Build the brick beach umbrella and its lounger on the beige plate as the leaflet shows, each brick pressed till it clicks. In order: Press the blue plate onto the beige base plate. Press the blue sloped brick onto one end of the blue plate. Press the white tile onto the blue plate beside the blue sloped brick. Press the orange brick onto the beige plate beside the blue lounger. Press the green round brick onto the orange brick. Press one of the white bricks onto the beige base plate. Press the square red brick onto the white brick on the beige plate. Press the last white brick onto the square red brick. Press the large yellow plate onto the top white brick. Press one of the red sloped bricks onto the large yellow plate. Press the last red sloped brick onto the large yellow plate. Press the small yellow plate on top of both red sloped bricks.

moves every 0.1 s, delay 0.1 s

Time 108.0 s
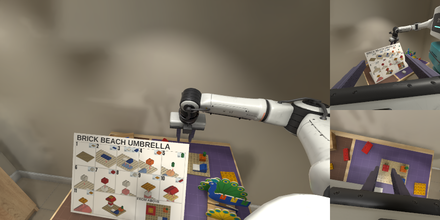C532 R521612374502594534600501491040e590552326 L400559252560516579580496440128e406595163 E463532

R483447478499489500500
R479451472499487500500
R476456468500486500500
R472464464500484501500
R468472460500481501500
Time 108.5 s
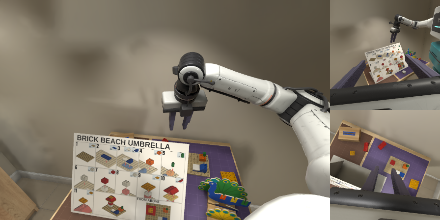C532 R510585359493594534599501515040e586547329 L400559252560516579580496440128e406595163 E463532

R466482457500479500500e478491511
R465494457499478500500e479488509
R465506458499478501500
R467518459499477501500
R472530462499476500500
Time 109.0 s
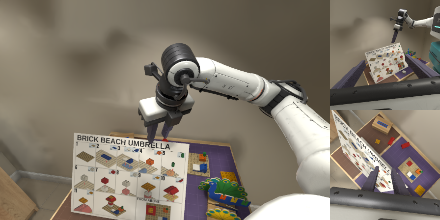C532 R491581336480594529585502553040e574543334 L400559252560516579580496440128e406595163 E463532

R476536465499477500500
R481541466499477501500
R486544467500477501500
R492545468500477500500
R496545467500477500500
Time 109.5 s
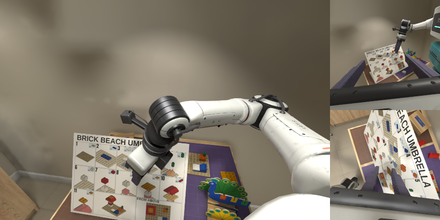C532 R480602317470594517553502585040e568553335 L400559252560516579580496440128e406595163 E463532

R500546468500478500500
R504546468501478500500
R506547471501480500500
R506547474500482500500
R506544480500486500500
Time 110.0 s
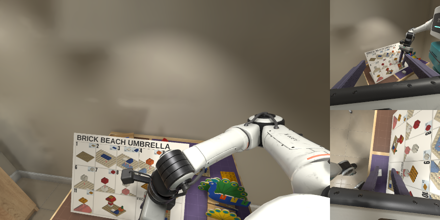C532 R481628300466594505515500599040e571565331 L400559252560516579580496440128e406595163 E463532

R505537488500490500500
R503528494500495500500
R501517498
R500508499500500500500
R500503500
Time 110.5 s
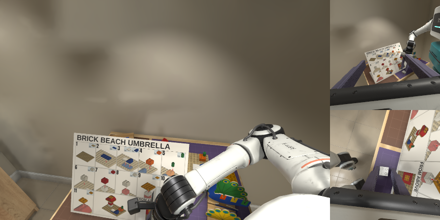C532 R483644295466594501503500600040e574573327 L400559252560516579580496440128e406595163 E463532

hold
hold
R500500500500500500509
hold
hold
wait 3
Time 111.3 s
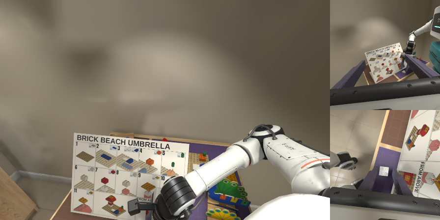C532 R483644295466594501503500600049e573573327 L400559252560516579580496440128e406595163 E463532

R499503499500499500500
R499508497
R499512495500499500500
R499513496500499500500
R500511498
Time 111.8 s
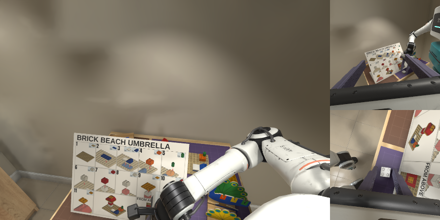C532 R483648293466594500501500600049e573575326 L400559252560516579580496440128e406595163 E463532

R500508500
R500505500
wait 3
R500500500500500500460
R500500500500500500460
R500500500500500500460
hold
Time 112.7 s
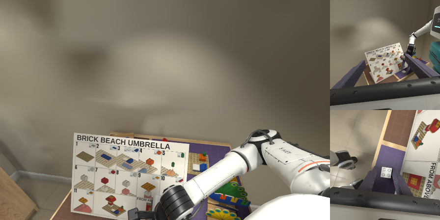C532 R483651293466594500501500600049e573576325 L400559252560516579580496440128e406595163 E463532

hold
R500500500500500500469
hold
hold
R500495500
R500487500
